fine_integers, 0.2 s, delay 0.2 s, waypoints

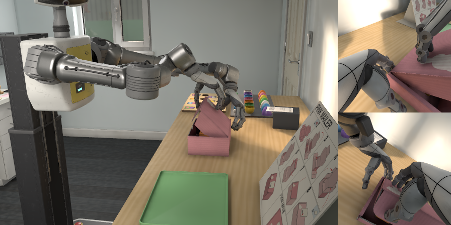R 636 61 989, -3 10 -99, 100 -1 -3, 65, tips 12 10 134, 25 90 136, 6 92 135, -11 90 131. L 700 108 903, -44 -37 -82, -80 57 18, 90, tips 10 2 134, 24 -104 136, 6 -104 135, -11 -105 131. Base. Camera 755 -1296 1347, -20 94 -28, 98 20 -3
63562,6085,98861,-21672,-21421,-685,6490,1187,975,13424,2465,8976,13561,643,9194,13515,-1135,8953,13115,70038,10763,90268,12246,-22201,1557,9033,990,238,13413,2448,-10391,13563,648,-10438,13525,-1100,-10486,13136,0,0,0

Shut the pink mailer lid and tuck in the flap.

63562,6085,96661,-22758,-22814,-3908,4420,1205,1740,13427,2457,8504,13560,641,8706,13518,-1133,8413,13116,70067,10802,90250,12250,-22201,1553,9019,973,226,13414,2445,-10401,13561,645,-10452,13526,-1098,-10499,13135,-2,56,5
